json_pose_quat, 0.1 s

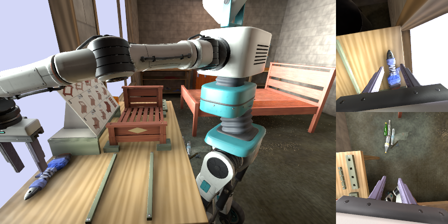R 420 -380 253, 0 0 -100, -83 -56 0, 44. L 340 733 88, 12 -7 -99, 69 72 3, 60. Base. Camera -239 730 425, 63 -69 -36, -73 -68 1
{"right": {"position": [0.420, -0.380, 0.253], "rotation": [0.002, -0.884, 0.468, 0.001], "gripper": 0.044}, "left": {"position": [0.340, 0.733, 0.088], "rotation": [0.070, 0.374, 0.925, -0.012], "gripper": 0.060}, "base": [0.000, 0.000, 0.000]}

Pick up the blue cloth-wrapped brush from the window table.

{"right": {"position": [0.420, -0.380, 0.254]}, "left": {"position": [0.341, 0.735, 0.086], "rotation": [0.070, 0.376, 0.924, -0.008]}}
